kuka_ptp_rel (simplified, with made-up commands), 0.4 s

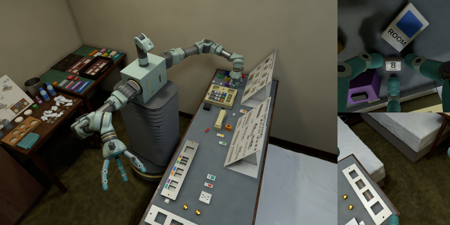R joints 153 82 -113 88 -142 91 -58, 484 -683 437, 76 -43 -49, -64 -63 -44, 142, tips 0 -82 147, 71 41 147, -71 41 147. L joints 89 70 -100 75 -116 94 -8, 470 557 15, 0 0 -100, 96 27 0, 33, tips 0 24 147, 21 -12 147, -21 -12 147. Torso joints 289. Base. Camera 876 -893 1182, -42 56 -71, 83 56 -6

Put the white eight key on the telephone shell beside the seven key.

L: PTP_REL {A1 -0.01, A2 -0.02, A3 0.00, A4 -0.05, A5 0.02, A6 0.00, A7 -0.03}
L: GRIP(13.9)
L: SET_thumb({thumb_x 0.0, thumb_y -9.3, thumb_z -1.2})
L: SET_index({index_x -6.3, index_y 4.1, index_z -0.7})
L: SET_middle({middle_x 6.5, middle_y 3.8, middle_z -0.7})
